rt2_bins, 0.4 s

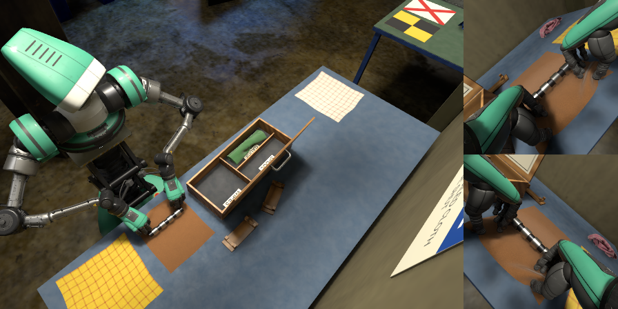R 463 -79 836, 1 10 -100, 96 27 4, 18, tips 15 21 124, 21 53 126, 4 55 126, -13 58 121, -28 55 109. L 464 63 836, -1 -11 -99, -96 28 -2, 24, tips 15 -15 125, 21 -50 126, 4 -58 126, -13 -54 122, -27 -56 110. Base. Camera 1047 -174 2069, -39 41 -82, 70 71 2

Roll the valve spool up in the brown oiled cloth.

0 129 128 127 128 128 127 255 129 141 125 128 122 126 128 125 127 128 121 128 128 125 128 129 128 128 128 128 128 221 128 128 128 128 128 128 128 131 127 128 132 128 128 132 127 128 128 128
